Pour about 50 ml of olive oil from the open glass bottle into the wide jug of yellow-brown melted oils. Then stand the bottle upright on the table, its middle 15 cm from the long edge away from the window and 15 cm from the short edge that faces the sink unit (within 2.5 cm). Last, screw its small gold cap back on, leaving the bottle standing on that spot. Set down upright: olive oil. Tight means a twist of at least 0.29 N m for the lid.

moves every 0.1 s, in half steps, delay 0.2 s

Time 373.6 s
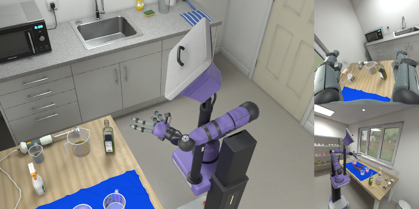C544 R494781518424507564562535570126t518426647i518574647m482574647r482426647e614765516

hold
R500494500
R500480500e500482500
R500464500e500464500
R500456500e500456500
R500458500e500458500
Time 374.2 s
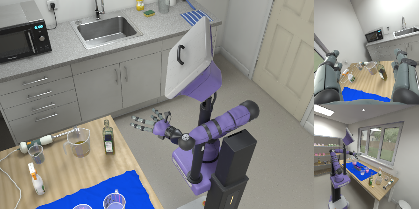C544 R493777518424507564562535570126t518426647i518574647m482574647r482426647e614763517

R500468500e501462498
R502484501e501478498
hold
hold
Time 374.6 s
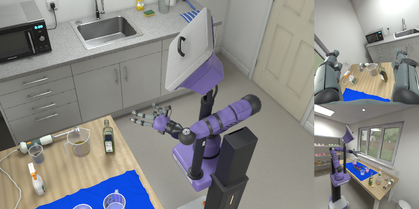C544 R494769518424507564562535570126t518426647i518574647m482574647r482426647e614754516

hold
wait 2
R499494494502498501500
R501482477504492501500
R509462451511484502500
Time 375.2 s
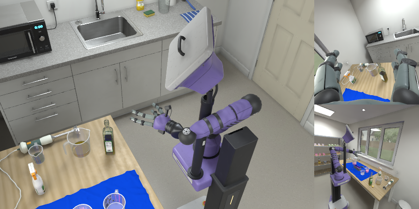C544 R494769518424507564562535570126t518426647i518574647m482574647r482426647e614753516

R518438423517474504500
R533414397523466506500e533506520
R553394379529458510500e541508525
R580374363537454517500e544508535
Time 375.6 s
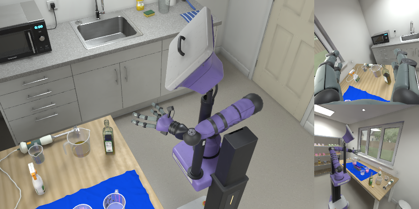C544 R495761507416501555552530580126t518426647i518574647m482574647r482426647e617753518

R611358360540454522500e544508542
R646346365541454528500
R680340380542456538500
R701328416538460547500
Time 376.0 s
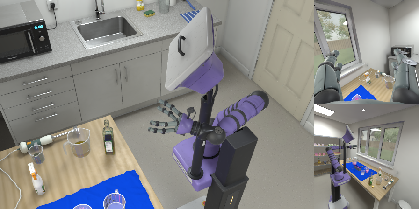C544 R512733477404481522520510597126t518426647i518574647m482574647r482426647e626755526

R703302475529468558500
R696286535519478568500e531510572
R688298576512486571500e524510572
R674328596507494565500e519510568
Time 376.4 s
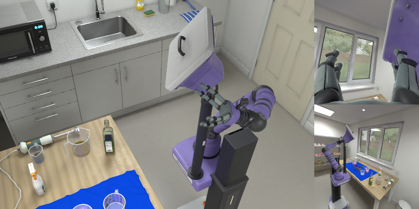C544 R555693458416449485492483598126t518426647i518574647m482574647r482426647e635757539

R654364604505502557500e515510561
R628396600505506547500e510510553
R584426586501508534500e505506539
R537456559498506521500
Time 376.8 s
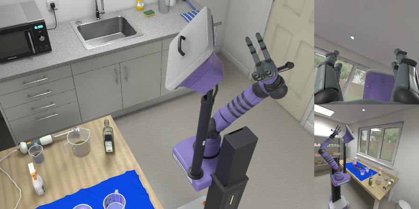C544 R595653477449418475498473596126t518426647i518574647m482574647r482426647e639759554

R510478531501504510500
hold
R501498503
hold
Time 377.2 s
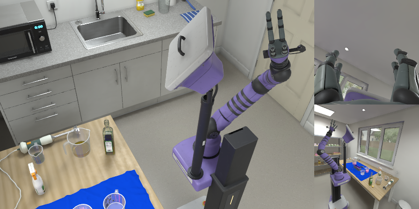C544 R607642490463410476507472596126t518426647i518574647m482574647r482426647e639759561

hold
R500500500
hold
R500500500500502500500
R501502503502504501500
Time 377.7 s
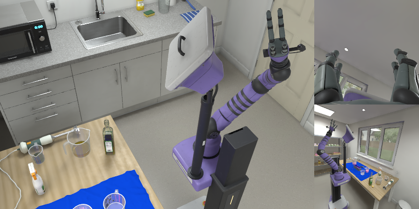C544 R607642491463410476507472596126t518426647i518574647m482574647r482426647e639759561

R502504504504506501500
R501506506506506502500
R501508506506508502500e503504514
R503510507509512501500e503506517
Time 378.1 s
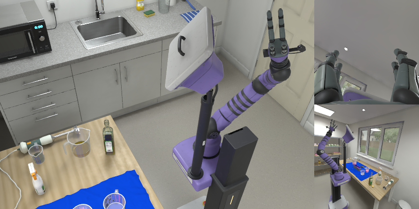C544 R607642491463410476510470595126t518426647i518574647m482574647r482426647e640760561

R503512509510512499500e505508518
R504514512512514501500e505510521
R501516513512516503500e506510523
R502516516512516503500e507512526
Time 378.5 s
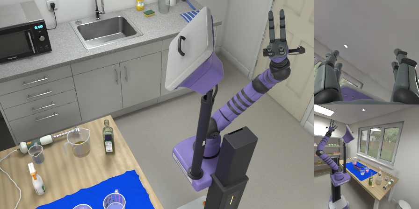C544 R608645493462412473518465592126t518426647i518574647m482574647r482426647e641761565

R502518518515518503500e507512529
R501520520518520502500e507514533
R499522523518520505500e505516535
R498524525518522505500e506518538
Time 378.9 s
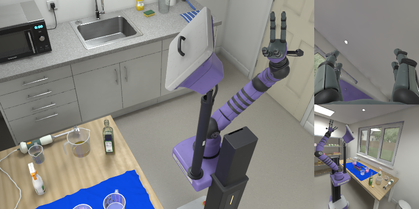C544 R608648496460414469531456584126t518426647i518574647m482574647r482426647e643764571

R497526527520522506500e504518541
R494528530522522507500e501520544
R490530532522522507500e498522547
R489532534523524508500e496522548
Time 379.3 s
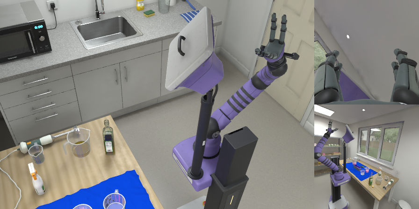C544 R608654502458417464546446571126t518426647i518574647m482574647r482426647e644768579

R488534535525524510500e494524552
R484534538525522510500
R482536538524522511500
R479540539525522512500
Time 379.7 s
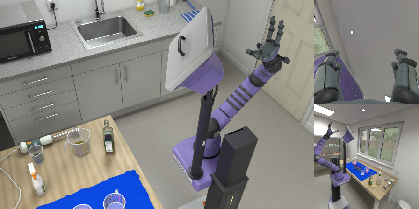C544 R606661509457421457561439550126t518426647i518574647m482574647r482426647e643773590

R476542539527522513500e479530560
R472544539528520516500e477532559
R471546536527518518500e471532560
R467548538525518517500e463534562
